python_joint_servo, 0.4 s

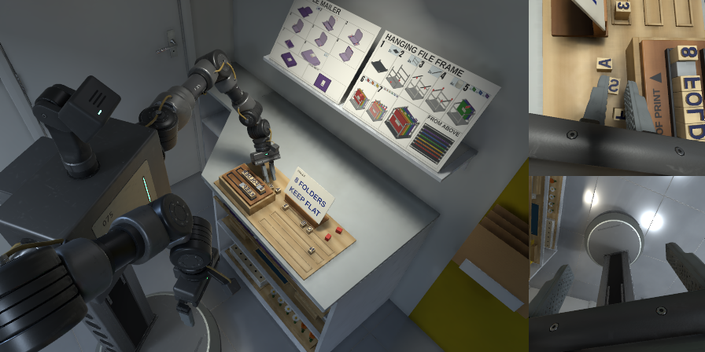R joints 144 16 -115 129 -50 35 -156, 370 -110 434, 0 0 -100, 0 -100 0, 110. L joints 80 94 -136 91 -8 27 47, 308 592 67, 41 -42 -81, -72 -69 0, 20. Torso joints 815. Camera 597 -426 1223, -20 65 -73, 94 33 3
right.servo_j([2.505, 0.274, -2.013, 2.247, -0.871, 0.604, -2.724])
right.gripper.move(0.110)
left.servo_j([1.390, 1.636, -2.375, 1.581, -0.140, 0.467, 0.818])
left.gripper.move(0.020)
torso.move(0.815)

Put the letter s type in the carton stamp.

left.servo_j([1.346, 1.580, -2.436, 1.546, -0.010, 0.465, 0.874])
